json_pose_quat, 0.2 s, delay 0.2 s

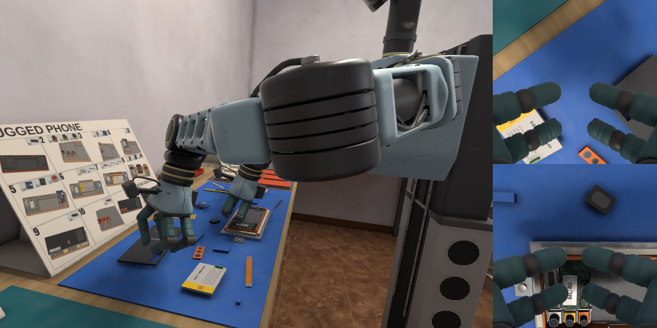R 401 52 23, 26 0 -97, -1 -100 0, 11, tips 19 -14 109, 19 13 109, -19 14 109, -19 -14 109. L 477 299 54, 16 22 -96, 81 -58 0, 20, tips 19 18 109, 19 -18 109, -19 -19 109, -19 19 109. Base. Camera 238 708 326, 20 -96 -21, -97 -21 6
{"right": {"position": [0.401, 0.052, 0.023], "rotation": [0.001, 0.991, -0.003, 0.132], "gripper": 0.011, "thumb": [0.019, -0.014, 0.109], "index": [0.019, 0.013, 0.109], "middle": [-0.019, 0.014, 0.109], "ring": [-0.019, -0.014, 0.109]}, "left": {"position": [0.477, 0.299, 0.054], "rotation": [0.061, -0.881, -0.454, -0.120], "gripper": 0.020, "thumb": [0.019, 0.018, 0.109], "index": [0.019, -0.018, 0.109], "middle": [-0.019, -0.019, 0.109], "ring": [-0.019, 0.019, 0.109]}, "base": [0.000, 0.000, 0.000]}

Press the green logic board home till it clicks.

{"right": {"position": [0.402, 0.051, 0.012], "index": [0.019, 0.014, 0.109]}, "left": {"middle": [-0.019, -0.019, 0.110]}}
